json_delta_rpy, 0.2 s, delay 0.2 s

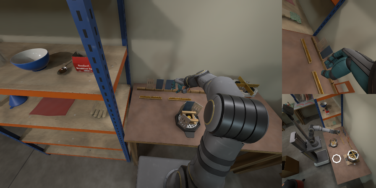R 540 -7 161, 8 6 -100, 86 50 10, 19, tips 12 24 105, 18 55 106, 3 56 106. Base. Camera 19 165 668, 68 6 -73, 9 -100 0

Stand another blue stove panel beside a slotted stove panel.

{"arm": {"position": {"x": 39.0, "y": 22.2, "z": -0.1}, "rotation": {"roll": -0.2, "pitch": 0.1, "yaw": -8.3}}}
